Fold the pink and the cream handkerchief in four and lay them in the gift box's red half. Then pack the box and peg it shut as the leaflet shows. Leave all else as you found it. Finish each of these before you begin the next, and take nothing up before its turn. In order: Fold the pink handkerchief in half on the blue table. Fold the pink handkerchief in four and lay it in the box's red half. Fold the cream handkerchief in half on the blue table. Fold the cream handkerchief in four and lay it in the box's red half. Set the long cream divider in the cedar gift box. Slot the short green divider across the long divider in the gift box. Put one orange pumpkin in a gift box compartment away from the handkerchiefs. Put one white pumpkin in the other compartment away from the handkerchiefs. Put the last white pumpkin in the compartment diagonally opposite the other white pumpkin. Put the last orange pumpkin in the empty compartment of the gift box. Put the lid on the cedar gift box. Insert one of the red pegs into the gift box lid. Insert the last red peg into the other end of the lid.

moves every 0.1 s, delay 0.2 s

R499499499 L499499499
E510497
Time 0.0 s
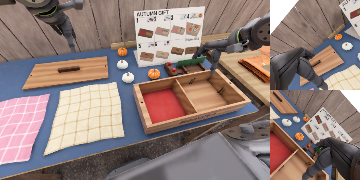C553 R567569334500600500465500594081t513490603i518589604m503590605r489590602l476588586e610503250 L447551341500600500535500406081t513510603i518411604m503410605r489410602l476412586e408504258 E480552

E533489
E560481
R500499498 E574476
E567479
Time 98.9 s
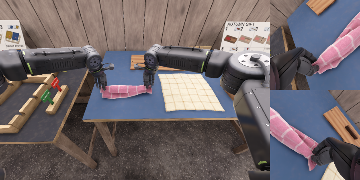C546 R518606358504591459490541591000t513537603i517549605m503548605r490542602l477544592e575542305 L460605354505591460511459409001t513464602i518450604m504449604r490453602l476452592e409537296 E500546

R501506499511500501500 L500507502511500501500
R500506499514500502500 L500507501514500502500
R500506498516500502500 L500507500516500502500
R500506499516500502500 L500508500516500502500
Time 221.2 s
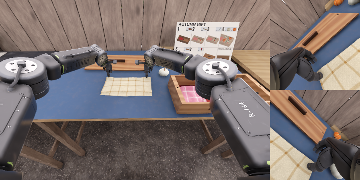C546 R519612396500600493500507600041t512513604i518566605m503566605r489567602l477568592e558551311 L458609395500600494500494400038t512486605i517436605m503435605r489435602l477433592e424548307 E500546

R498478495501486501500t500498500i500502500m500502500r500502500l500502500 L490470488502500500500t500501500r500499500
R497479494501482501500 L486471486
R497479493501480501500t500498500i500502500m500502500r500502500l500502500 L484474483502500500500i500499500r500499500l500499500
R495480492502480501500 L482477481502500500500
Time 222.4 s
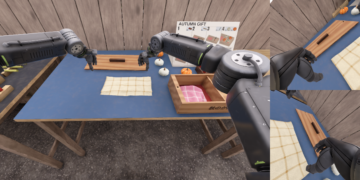C546 R512594388500600497444502583052t512507604i518572605m503572605r489572602l477575592e570546310 L441586378500600503501503400042t512488605i517433605m503434605r489433602l477431592e399532289 E500546

R484499485502480502500t500498500i500502500m500502500r500502500 L479490474r500499500l500499500
R483500485502480502500 L479491474502500500500
R483500486501480501500t500498500i500502500m500502500l500502499 L479491474t500501500m500499500
R483500487501481501500r500501500 L479492474502500500500
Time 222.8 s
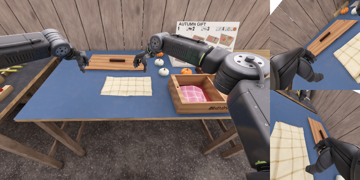C546 R505593382498600499423499564056t513505604i518574605m503574605r489575602l477575592e570548310 L432583369500600506501506400044t513489605i518433605m503433605r489432602l476430592e390533280 E500546

R483501487501481501500t500498500r500501500l500503499 L480492474
R484502488501482501500 L480493474502500500500
R484501489501482501500 L481493475
R485501490501484501500 L483494477
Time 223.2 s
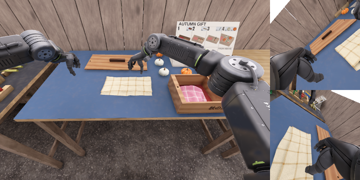C546 R500593379498600500412498547059t512504604i518575605m503575605r489575602l477575592e567551311 L425580361501600508501508400045t513489605i518433605m503432605r489432602l476430592e382536270 E500546

R487501491501485501500 L485494480
R490501493501488501500 L488495483
R492502494501490501500 L491496486
R494501495500493501500 L494497489
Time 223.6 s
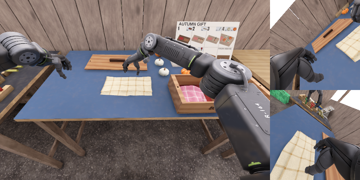C546 R495594376497600500404497529059t513503604i518575605m503575605r489576602l477577591e562553311 L419578354501600509501509400045t513489605i518433605m503432605r489432602l476430592e378539262 E500546

R496500496500495500500 L496498493
hold
L500499498
hold
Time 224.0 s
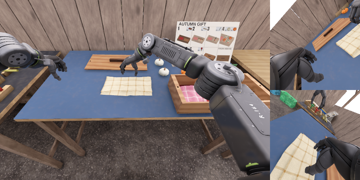C546 R492595374496600500402496520059t513503604i518575605m503575605r489576602l477577591e560554312 L417578350501600509501509400045t513489605i518433605m503432605r489432602l476430592e377540259 E500546

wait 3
R502500500
L502499500
hold
R501499499
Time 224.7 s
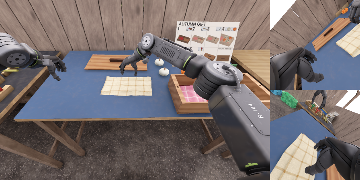C546 R492595375497600500402497520059t513503604i518575605m503575605r489576602l477577591e560554312 L417578350501600509501509400045t513489605i518433605m503432605r489432602l476430592e377540259 E500546

hold
hold
R499501499500499501500
R498505499500498501500
R495510499501496500500
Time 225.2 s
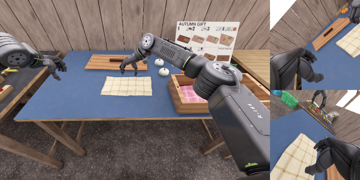C546 R492595375497600500402497520059t513503604i518575605m503575605r489576602l477577591e559554312 L417578351501600509501509400045t513489605i518433605m503432605r489432602l476430592e377540259 E500546

R493514499501495500500
R491517499501494500500
R491519499500494500500
R491520498500493500500
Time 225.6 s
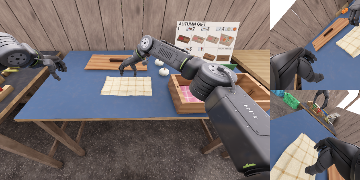C546 R490599375496600501401496515059t513503604i518575605m503575605r489576602l477577591e555557312 L417578351500600509501509400045t513489605i518433605m503432605r489432602l476430592e377540259 E500546

R493520498500493500500
R494521499501493500500
R496522499501494500500
R497521499501495500500
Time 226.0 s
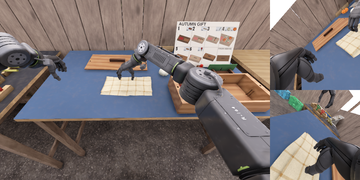C546 R487606375496600500400496507059t513503604i518575605m503575605r489576602l477577591e547561311 L417578351500600509501509400045t513489605i518433605m503432605r489432602l476430592e377540259 E500546

R498519498
R499515498
R500510497
R501506497
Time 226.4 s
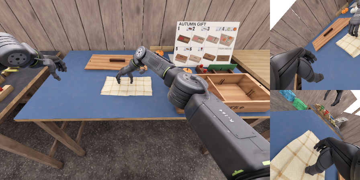C546 R485613375496600500400496501059t513503604i518575605m503575605r489576602l477577591e539564310 L417578351500600509501509400045t513489605i518433605m503432605r489432602l476430592e377540259 E500546

hold
hold
hold
hold
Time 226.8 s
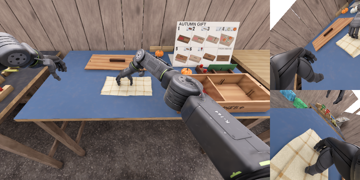C546 R485616375496600501400496501059t513503604i518575605m503575605r489576602l477577591e538564309 L417578351501600509501509400045t513489605i518433605m503432605r489432602l476430592e377540259 E500546

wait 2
R501500498
R501501497499500500500
R501502496
R501502496
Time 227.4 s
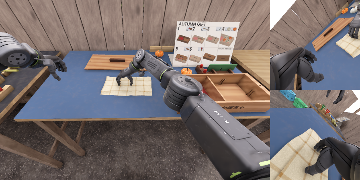C546 R485616376496600500400496501059t513503604i518575605m503575605r489576602l477577591e536564309 L417578351500600509501509400045t513489605i518433605m503432605r489432602l476430592e377540259 E500546

R502502496
hold
hold
R501500497
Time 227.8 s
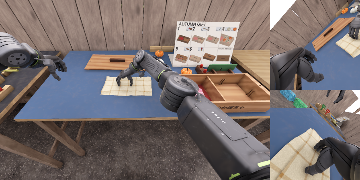C546 R485617375496600500400496501059t512503604i518575605m503575605r489576602l477577591e535564309 L417578351501600509501509400045t513489605i518433605m503432605r489432602l476430592e377540259 E500546

hold
hold
hold
R502498498t500505500i500495500m500495500r500495500l500495501e493498498
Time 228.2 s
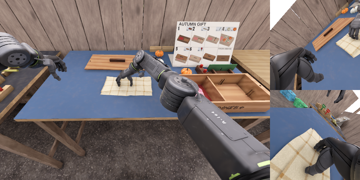C546 R485617375496600500400496501060t512503604i518575605m503575605r489576602l477577591e535564309 L417578351501600509501509400045t513489605i518433605m503432605r489432602l476430592e377540259 E500546

R502496498e488496497
R501492498t500505500i500495500m500495500r500495500l500494500e496496500
R501488498t500505500i500495500m500495500r500495500l500496500e511497503
R501485497t500505500i500495500m500495500r500495500l500496500
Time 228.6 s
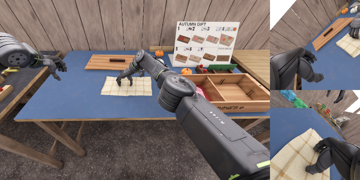C546 R485616375496600500400496501051t512507604i518571605m503571605r489571602l477572592e532563308 L417578351501600509501509400045t513489605i518433605m503432605r489432602l476430592e377540259 E500546

R502483497i500495500m500495500r500495500l500495500
R502482497t500504500i500495500m500495500r500495500l500495500
R501482497t500504500i500495500m500495500r500495500l500495500
R501482497t500504500i500495500m500495500r500495500l500495500
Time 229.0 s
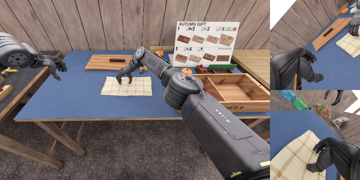C546 R485610375496600500400496501039t512513604i518564605m503564605r489564602l477565592e538562310 L417578351500600509501509400045t513489605i518433605m503432605r489432602l476430592e377540259 E500546

R501482497t500504500i500495500m500495500r500495500l500495500
R502482497501500500500t500504500i500495500m500495500r500494500l500495500
R502482498t500504500i500495500m500495500r500494500l500495500
R501482498t500505500i500495500m500495500r500494500l500495500
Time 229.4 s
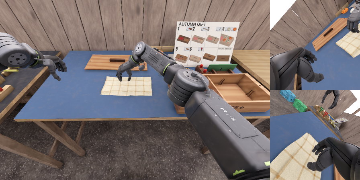C546 R485605375496600500400496501029t512517604i518559605m503559605r489559602l477560592e541559311 L417578351501600509501509400045t513489605i518433605m503432605r489432602l476430592e377540259 E500546

R501483498t500505500i500495500m500495500r500494500l500495500
R501484498t500505500i500495500m500495500r500494500l500495500
R502485497t500505500i500494500m500495500r500494500l500495500
R502489497t500505500i500494500m500495500r500494500l500495500
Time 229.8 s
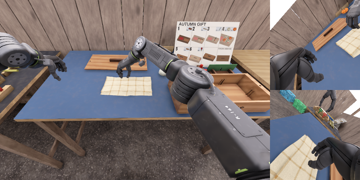C546 R485599375497600501400497501018t513522605i518553606m503552605r489551602l476554592e542556311 L417578351501600509501509400045t513489605i518433605m503432605r489432602l476430592e377540259 E500546

R502492498t500505500i500494500m500495500r500494500l500494500
R501495498t500505500i500494500m500494500r500494500l500494500
Rt500505500i500494500m500494500l501495500
Rt500505500
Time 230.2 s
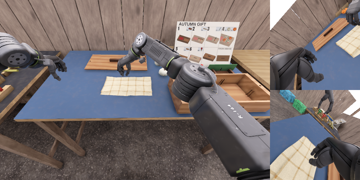C546 R485596375496600500400496501006t513528605i518546606m503546606r489544603l476547592e543555311 L417578351500600509501509400045t513489605i518433605m503432605r489432602l476430592e377540259 E500546

Rt500505500
Rt500506500
Rt500503500
Rt501507498i499497499m500498499
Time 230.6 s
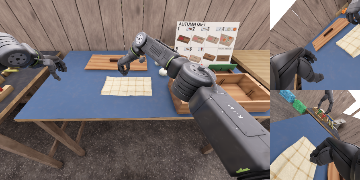C546 R485596375496600500400496501000t512532605i518541605m503542606r489542603l477544592e543555311 L417578351501600509501509400045t513489605i518433605m503432605r489432602l476430592e377540259 E500546

Rt501504498i500499499m500499499
R501500497
Rt501504499i500498500
Rt501505499m500499500
Ri499498499
Rt501505498
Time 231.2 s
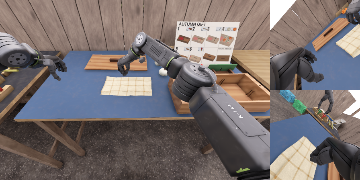C546 R485596375497600500400497501000t512534605i518541605m503541605r489542603l477544592e543555311 L417578351501600509501509400045t513489605i518433605m503432605r489432602l476430592e377540259 E500546

hold
Rt501504499i500498500m500500499r500501500
R502500497t501500500i500501500m500503500r500503500l499503500
R502501497t500497500i500505500m500507500r500506500l499506500
R502503497t500493500i500509500m500510501r501507500l500506500
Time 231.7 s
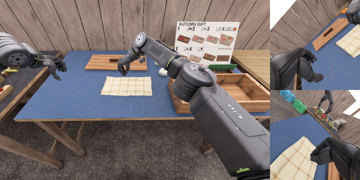C546 R485596375496600500400496501000t512534604i517542606m503542605r489543602l477544592e544555311 L417578351501600509501509400045t513489605i518433605m503432605r489432602l476430592e377540259 E500546

R501504497501500500500t500497500i500506500m500505500r500504500e502499501
R501506497t500493500i500506499m500507500r500508500l500506500 Le501496501
R502507497t500497500i500504500m500502500r500504500l500504500
R502508497501500500500t501493500i500509500m500507500r500508500l500507500
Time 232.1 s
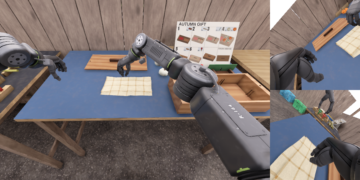C546 R485598375497600501400497501007t512529605i517548606m503550605r490549602l477550592e545555311 L417578351501600509501509400045t513489605i518433605m503432605r489432602l476430592e377540259 E500546

R502509496t501497500i500505500m500503500r500503500l500504500
R501509497502500500500t500493500i500508500m500507500r500507500l500508500
R501509497t500497500i500503500m500503500r500502500l500503500
R501509497502500500500t500493500i500507500m500507500r500507500l500507500
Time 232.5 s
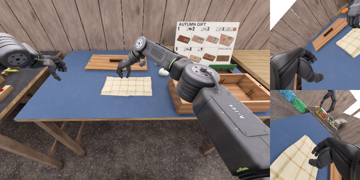C546 R485601374497600502400497501019t513524605i517555605m503555605r489556602l477557592e547557312 L417578351501600509501509400045t513489605i518433605m503432605r489432602l476430592e377539259 E500546

R501509497t500497500i500503500m500503500r500503500l500503500
R501509497502500500500t500493500i500507500m500507500r500507500l500507500
R501509497t500497500i500503500m500502500r500503500l500503500
R502509497t500493500i500506500m500506500r500506500l500506500
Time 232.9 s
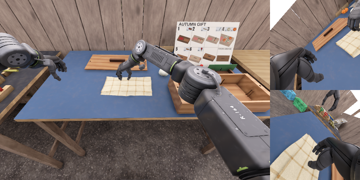C546 R485604374497600504400497501031t513518605i517561606m503561605r489562603l477563592e549559312 L417578351501600509501509400045t513489605i518433605m503432605r489432602l476430592e377539259 E500546

R502510497501500500500t500497500i500502500m500503500r500503500l500503500
R502510498502500500500t500493500i500506500m500507500r500507500l501506500
R501509498t500497500i500503500m500503500r500503500l500503500
R501509498t500493500i500507500m500506500r500506500l500506499
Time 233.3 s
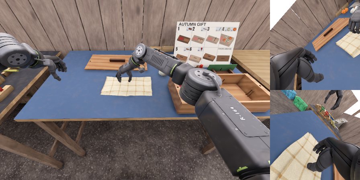C546 R485608374497600505400497501042t512512605i517566606m503567605r489567603l476569592e551561311 L417578351501600509501509400045t513489605i518433605m503432605r489432602l476430592e377539259 E500546

R501509498502500501500t500497500i500503500m500503500r500503500l500502500
R501509498t500494500i500505500m500505500r500505500l500504499
R501509498
R501508498501500500500l500502499
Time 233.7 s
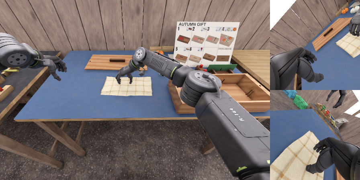C546 R485612374497600508400497501053t512507605i517572606m503573605r489573603l476575592e552563311 L417578351501600509501509400045t513489605i518433605m503432605r489432602l476430592e377539259 E500546

R501507498
R501506498
R501504498
R501503498
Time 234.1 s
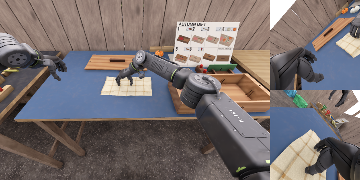C546 R485615373497600509400497501059t512503605i517575606m503575605r489576603l477575592e552565311 L417578351501600509501509400045t513489605i518433605m503432605r489432602l476430592e377539259 E500546

hold
hold
R501499499
hold
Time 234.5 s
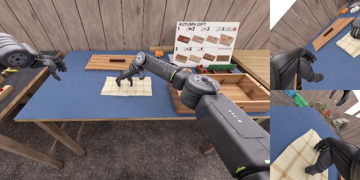C546 R485616373497600509400497501059t512503605i517575606m503575605r489576603l477575592e552565311 L417578351501600509501509400045t513489605i518433605m503432605r489432602l476430592e377539259 E500546

hold
hold
hold
hold
R501499499
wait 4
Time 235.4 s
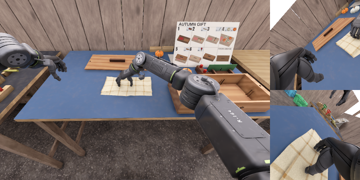C546 R485616374497600509400497501059t512503605i517575606m503575605r489576603l477575592e551565311 L417578351501600509501509400045t513489605i518433605m503432605r489432602l476430592e377539259 E500546

R501501499
R501502499500501500500
R501503499
R501503499
R501503499
R500503498
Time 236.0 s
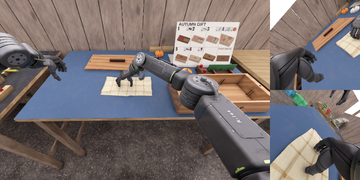C546 R485617374497600508400497502059t512503605i517575606m503575605r489576603l477575592e551566311 L417578351501600509501509400045t513489605i518433605m503432605r489432602l476430592e377539259 E500546

R501503498
R501503499
Rt501501500
Rt501503500m500499500r500496500l500499500
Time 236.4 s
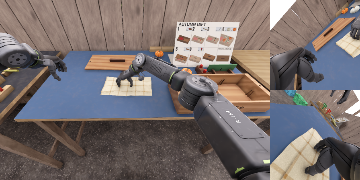C546 R485618374497600509400497502060t511502604i517575606m503575605r489576603l477575592e550566311 L417578351501600509501509400045t513489605i518433605m503432605r489432602l476430592e377539259 E500546

Rt501512500i500496500m500497500r500495500l500497500
Rt502520500i500491500m500495500r500495500l500498500
Rt502523499i500490500m500494500r500496500l499500499
Rt502521497i500490499m500493499r500495500l499499499
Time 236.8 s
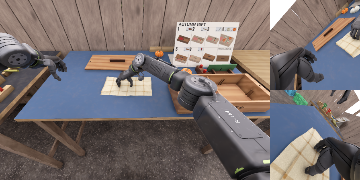C546 R485618374498600509400497502056t512504604i517573606m503574605r489572603l478570593e550566311 L417578351501600509501509400045t513489605i518433605m503432605r489432602l476430592e377539260 E500546

Rt502513498i500493499m500492499r500492500l499495498
R501502498t501504499i500496499l500495499
R502501498t500494501i500501500m500500501r500499500l499501498
Rt500488502i500504501m500503501r500503500l499505499
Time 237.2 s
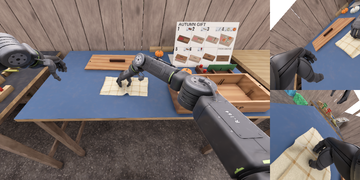C546 R485618374497600509400497502026t513526603i517563605m503565604r489565603l477565593e550566311 L417578351501600509501509400045t513489605i518433605m503432605r489432602l476430592e377539259 E500546

R502501499500500501500t500486502i500505501m500504501r500505499l500506499
Ri500502500m500501500r500501499l500501500
Rt500490501m500499500
R502503499500500501500t500499501m500499500r500495500l500495500
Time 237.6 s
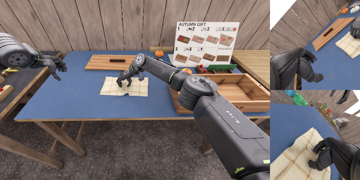C546 R485618374496600509400496502036t512518604i517567606m503567605r489567602l477569592e550566311 L417578351501600509501509400045t513489605i518433605m503432605r489432602l476430592e377539259 E500546

Rt501507500i500496500m500498500r500495500l500495500
R503503499500500502500t500501500m500496500r500497500l500497500
Rt501505500m500498500r500497500l500497500
R501503499500500502500t501500500m500498500
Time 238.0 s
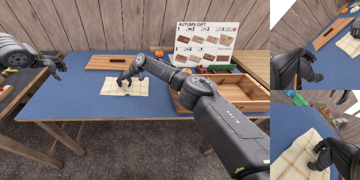C546 R485618374496600509400496502034t512518604i517564605m503565605r489563602l477564592e551566311 L417578351500600509501509400045t513489605i518433605m503432605r489432602l476430592e377539260 E500546

Rr500496500l500497500
R501503499500500502500t501505500i500497500m500498500r500496500l500497500
R501503499500500502500t500500501i500498500m500498500r500499500l500498500
R501503498500500502500t500503500i500496500m500495500r500498500l500497500
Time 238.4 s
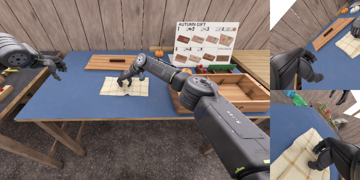C546 R485618374495599509400494502031t512519604i517562605m503563605r489559602l477561592e551567311 L417578351501600509501509400045t513489605i518433605m503432605r489432602l476430592e377539260 E500546

R501503498500500502500t500503500i500496500m500495500
R501503499500500503500t501504500i500496500m500495500r500496500l500496500
Ri500496500m500495500
R501503499500500503500t501504500i500496500m500495500r500496500l500496500
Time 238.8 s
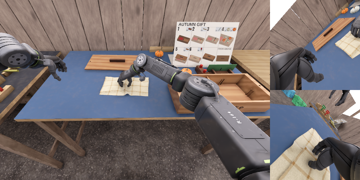C546 R485617374493599509400493502024t512521604i517557605m503558605r489557602l477558592e552567311 L417578351501600509501509400045t513489605i518433605m503432605r489432602l476430592e377539260 E500546

R501503499500500503500i500496500
R501503498500500503500t501504500i500495500m500496500r500496500l500496500
R501502499500500503500
R501502498500500503500t501503500i500495500m500496500r500496500l500496500
